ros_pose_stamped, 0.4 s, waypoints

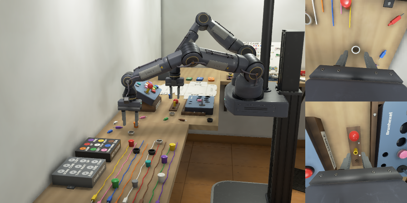R 483 -112 70, -1 0 -100, -100 0 1, 32. L 635 393 63, 0 0 -100, 100 1 0, 51. Base. Camera 197 1953 640, 20 -94 -28, -98 -20 -2
right_pose: {position: {x: 0.4835, y: -0.1120, z: 0.0698}, orientation: {x: 0.706, y: -0.708, z: -0.001, w: 0.004}}
right_gripper: {position: 0.0324}
left_pose: {position: {x: 0.6353, y: 0.3928, z: 0.0628}, orientation: {x: 0.705, y: 0.709, z: 0.001, w: 0.002}}
left_gripper: {position: 0.0507}
base: {forward: 0.0000, left: 0.0000, turn_left: 0.000}

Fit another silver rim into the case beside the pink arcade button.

right_pose: {position: {x: 0.4845, y: -0.1117, z: 0.0358}, orientation: {x: 0.709, y: -0.705, z: -0.001, w: -0.002}}
left_pose: {position: {x: 0.6346, y: 0.3894, z: 0.0231}, orientation: {x: 0.705, y: 0.709, z: 0.001, w: 0.001}}
base: {forward: 0.0000, left: 0.0001, turn_left: 0.000}
